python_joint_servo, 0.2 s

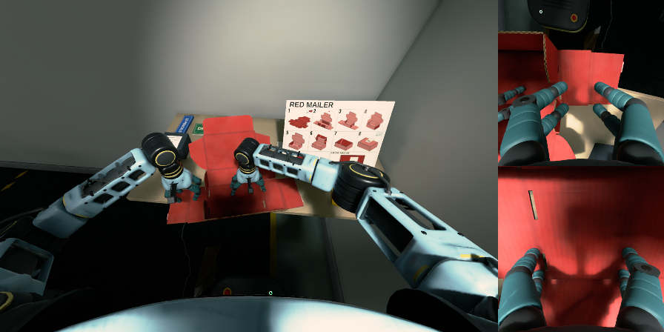R joints 64 8 -86 69 65 -81 -36, 483 6 15, 1 0 -100, -14 99 0, 112, tips 19 -66 131, 19 66 131, -19 66 131, -19 -66 131. L joints 36 50 -45 118 61 -102 -30, 404 217 102, 0 0 -100, -14 99 0, 37, tips 19 26 131, 19 -27 131, -19 -27 131, -19 27 131. Torso joints 724. Base. Head 0 52. Camera 125 1 618, 62 0 -79, 0 -100 0
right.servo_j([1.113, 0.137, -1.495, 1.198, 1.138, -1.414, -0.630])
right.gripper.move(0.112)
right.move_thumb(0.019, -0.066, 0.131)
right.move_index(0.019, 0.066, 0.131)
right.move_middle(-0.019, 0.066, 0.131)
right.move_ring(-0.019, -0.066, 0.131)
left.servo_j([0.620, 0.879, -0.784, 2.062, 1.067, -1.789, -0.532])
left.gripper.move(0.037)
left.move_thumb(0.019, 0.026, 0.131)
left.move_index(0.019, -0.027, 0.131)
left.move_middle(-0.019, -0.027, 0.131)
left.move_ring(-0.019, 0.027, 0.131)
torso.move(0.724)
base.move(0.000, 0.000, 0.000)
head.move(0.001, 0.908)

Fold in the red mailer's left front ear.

right.servo_j([1.104, 0.130, -1.501, 1.178, 1.135, -1.403, -0.638])
right.gripper.move(0.101)
right.move_thumb(0.019, -0.062, 0.133)
right.move_index(0.019, 0.061, 0.133)
right.move_middle(-0.019, 0.063, 0.133)
right.move_ring(-0.019, -0.059, 0.134)
left.servo_j([0.692, 0.700, -0.875, 1.913, 0.976, -1.800, -0.517])
left.gripper.move(0.027)
left.move_thumb(0.019, 0.023, 0.130)
left.move_index(0.019, -0.022, 0.130)
left.move_middle(-0.019, -0.022, 0.130)
left.move_ring(-0.019, 0.023, 0.130)
